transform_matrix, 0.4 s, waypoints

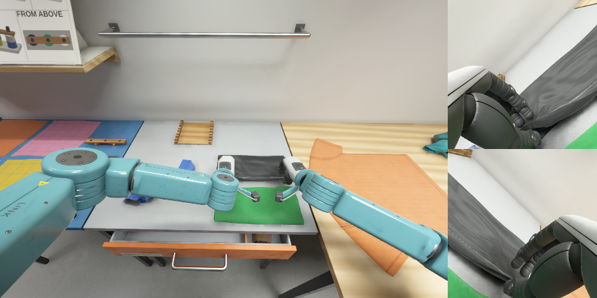R 548 -211 790, 30 -1 -95, 95 -1 30, 16, tips 15 31 124, 21 62 125, 4 62 125. L 551 -12 789, 31 0 -95, -95 1 -31, 16, tips 15 -31 124, 21 -63 126, 4 -63 126. Base. Head 0 45. Camera 179 0 1292, 71 0 -71, 0 -100 0
right matrix: 0.017 0.953 0.303 0.548 1.000 -0.015 -0.009 -0.211 -0.004 0.303 -0.953 0.790; gripper: 0.016; thumb: 0.015 0.031 0.124; index: 0.021 0.062 0.125; middle: 0.004 0.062 0.125
left matrix: -0.010 -0.951 0.309 0.551 -1.000 0.010 -0.001 -0.012 -0.002 -0.309 -0.951 0.789; gripper: 0.016; thumb: 0.015 -0.031 0.124; index: 0.021 -0.063 0.126; middle: 0.004 -0.063 0.126
base: 0.000 0.000 0.000
head: 0.001 0.785

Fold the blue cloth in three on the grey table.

right matrix: 0.017 0.970 0.242 0.540 1.000 -0.016 -0.008 -0.211 -0.004 0.242 -0.970 0.806; gripper: 0.027; thumb: 0.015 0.025 0.124; index: 0.021 0.070 0.125; middle: 0.004 0.069 0.125
left matrix: -0.011 -0.969 0.247 0.543 -1.000 0.011 -0.002 -0.013 -0.001 -0.247 -0.969 0.805; gripper: 0.027; thumb: 0.015 -0.025 0.124; index: 0.021 -0.069 0.125; middle: 0.004 -0.069 0.125
head: 0.003 0.784
